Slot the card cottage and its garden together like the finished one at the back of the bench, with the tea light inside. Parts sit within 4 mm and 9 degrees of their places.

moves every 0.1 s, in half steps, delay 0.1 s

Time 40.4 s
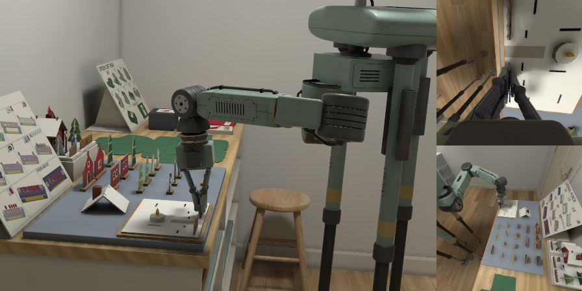C512 R495612597512599500401512507002e566549553

R494504500500500506500
R497502500500500517500
R501504499501500521500
R503506500501500518500e542508498
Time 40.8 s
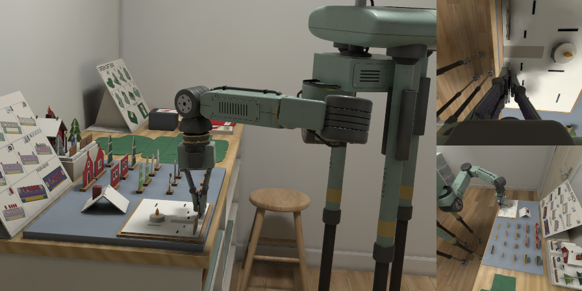C512 R495612597507600499400507507002e568550553

R503508500501500510500
R501510499
hold
R500502500
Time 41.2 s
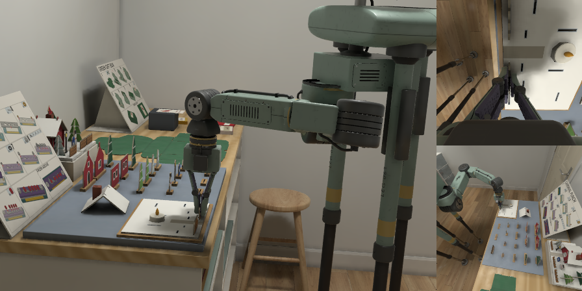C512 R495614597500600500400500507002e574551552

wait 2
R500502500499500501510
R500502500499500501508
R500502500500500500500
hold
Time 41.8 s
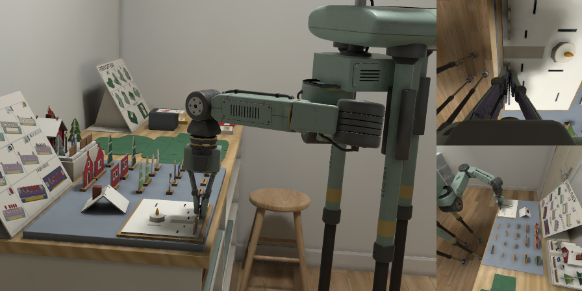C512 R495614597500600500400500507008e574551552

hold
hold
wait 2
R500480500500500500506
R500462503500502500500
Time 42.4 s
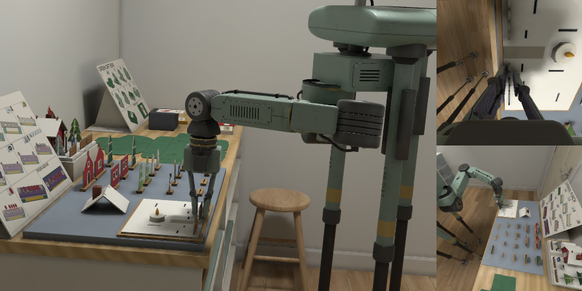C512 R495614597500600500400500507014e574551552

R501448516500514500500
R501448530500526500500
R500462540500534500500
R498480544500538500500
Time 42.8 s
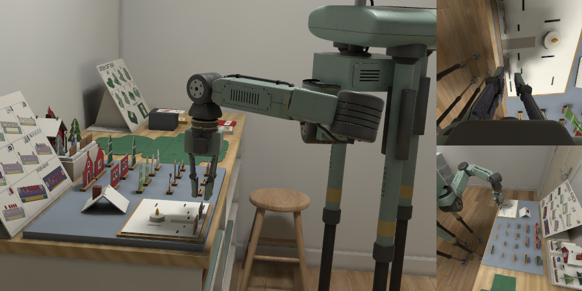C512 R495603601500600500402500519020e573548553

R500494545500540500500e469496503
R500500545500540500500
R501500544500540500500
R501502544501540499500
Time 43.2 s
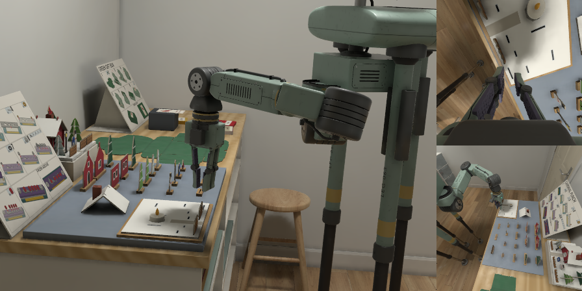C512 R495602611500600500412500547020e566547553

R501502544501538499500
R498502544500538500500
R500502545500540500500
R501502544500540500500
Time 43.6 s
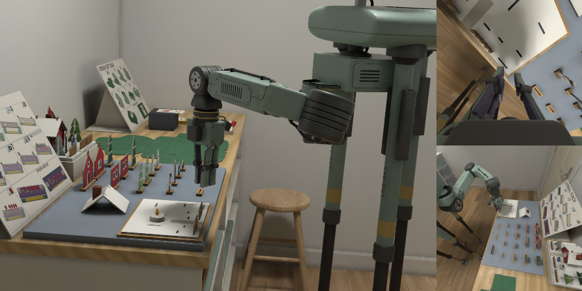C512 R495602620500600500429500570020e558549554

R501500544500538500500e460500508
R498500544500538500500e459498510
R500502545501538499500e456500512
R500502545501540499500
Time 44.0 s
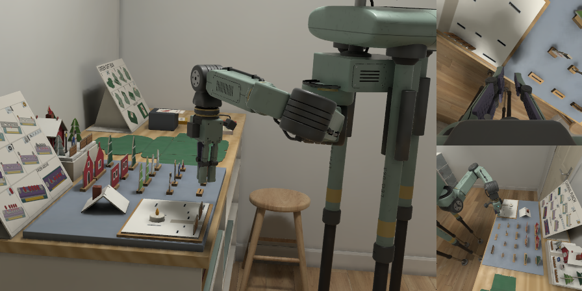C512 R495602629500600499451501587020e549549556

R501502544500540500500
R501500544501540501500
R500500545501538501500
R498502544500538500500
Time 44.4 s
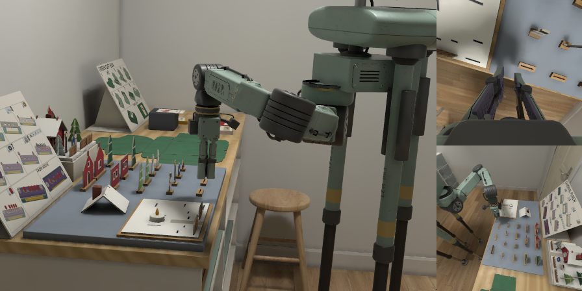C512 R496603639500600500479500598020e539550559

R500502545500540500500
R501502544501540499500
R501500544500538500500
R500502542500538500500
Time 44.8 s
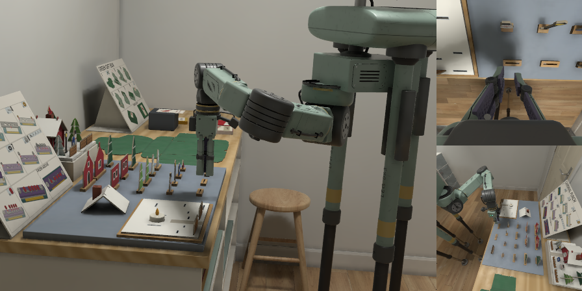C512 R496603648500600500508500600020e529551564

R500502545500540500500e454496531
R500502545500540500500
R500500542500538500500
R501502544501540499500
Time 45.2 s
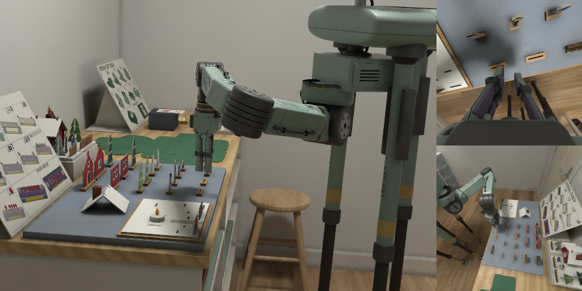C512 R496603658500600499535501594020e519551570

R500502545501540499500
R500500545501540501500
R501500544501538501500
R501502544500538500500
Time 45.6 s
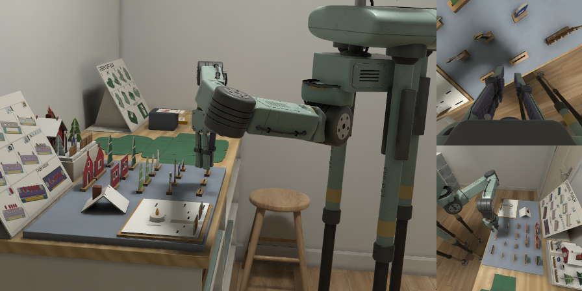C512 R496603667500600500561500579020e510553578

R500502545500538500500
R500502545500540500500e466498542
R500500545500540500500
R501500544501538501500
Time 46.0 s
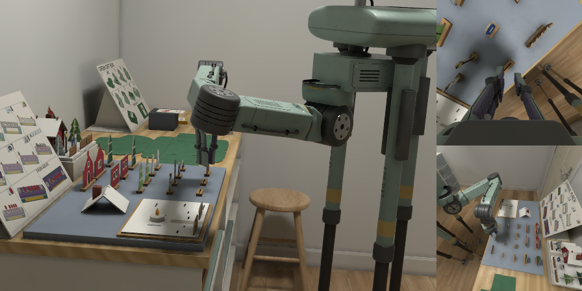C512 R496604677500600499581500559020e502553586

R500500545501540501500
R500502542500540500500
R501502544500540500500
R500502545500538500500
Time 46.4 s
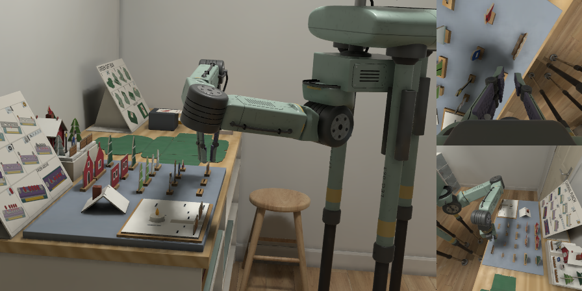C512 R496604686500600499594500533020e495555596

R500504545500538500500
R501510544501538499500e480504542
R501524541503536500500e483514537
R500536537501532501500e484518532
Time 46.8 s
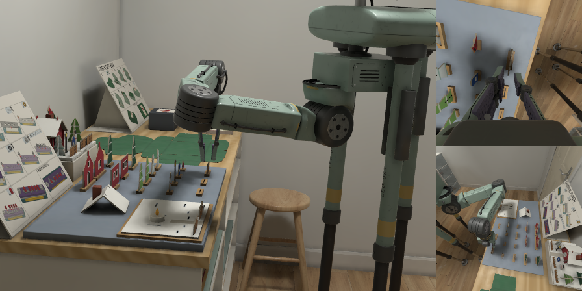C512 R496606695500600500600500505020e490556605

R500544523500520500500
R501540507
R501524499
hold
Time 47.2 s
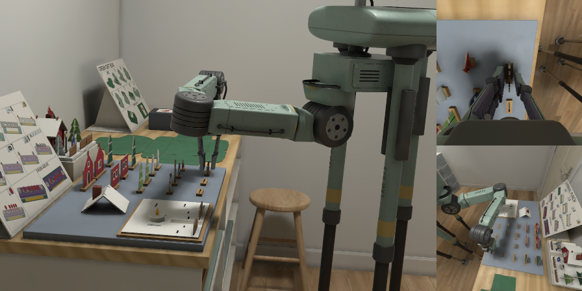C512 R496614699500600500600500493020e487560610

hold
R500500500
R500500500500500500480
hold
hold
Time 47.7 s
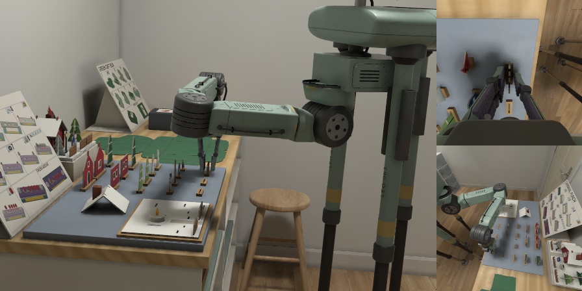C512 R496614699500600500600500493016e488561610

hold
hold
hold
R500498500
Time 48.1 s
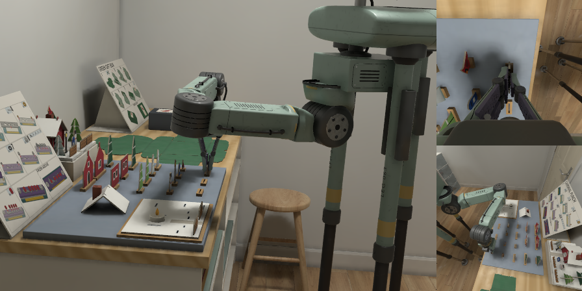C512 R496614699500600500600500493002e488561610

R500484500
R500470494
R499466465
R499472431500500497500
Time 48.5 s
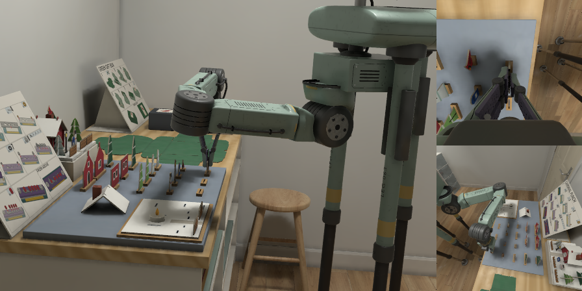C512 R496610698500600500600500493002e488560609

R499480405e546502407
R501488398499500496500e556500403
R501492395499500496500e572478399
R501494395499500493500e579480403
